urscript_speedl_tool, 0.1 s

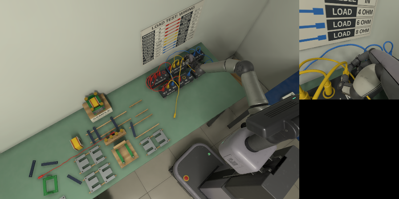R 245 1242 847, -65 69 30, 36 -7 93, 3, tips 15 26 90, 16 45 92, 5 38 53, -9 37 47. Base. Camera 1329, 1 92 40, 100 -1 0

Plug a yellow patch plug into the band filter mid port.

speedl(in_tool([0.000, 0.000, 0.000, 0.00, 0.00, 0.00]), a=5)
rq_move(255)
set_thumb([0.005, 0.015, -0.015])
set_index([0.007, -0.015, -0.015])
set_middle([0.000, 0.000, 0.000])
set_ring([0.000, 0.000, 0.000])
set_base([0.000, 0.000, 0.00])
